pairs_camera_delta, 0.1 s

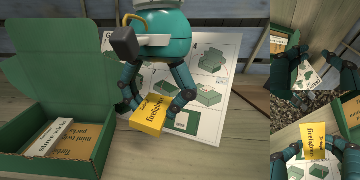R 32 30 207, 3 87 49, -88 -21 43, 47, tips 0 -35 145, 12 29 146, -12 29 146. L -349 -158 259, 10 56 82, -32 -76 56, 30, tips 0 24 146, 12 -23 146, -12 -23 147. Base. Head -20 30. Camera 1060, 0 -86 -50

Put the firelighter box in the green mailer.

R: position x=-55 y=+4 z=+6 rotation rx=+0.5 ry=-8.3 rz=-3.7 grip=-15 thumb thumb_x=+0 thumb_y=+26 thumb_z=-8 index index_x=+0 index_y=-20 index_z=-6 middle middle_x=+0 middle_y=-20 middle_z=-6 | L: position x=+0 y=+0 z=+0 rotation rx=+0.0 ry=+0.1 rz=+0.0 grip=+1 index index_x=+0 index_y=+0 index_z=+0 middle middle_x=+0 middle_y=+0 middle_z=+0 | base forward=+0 left=+0 turn_left=+0.0
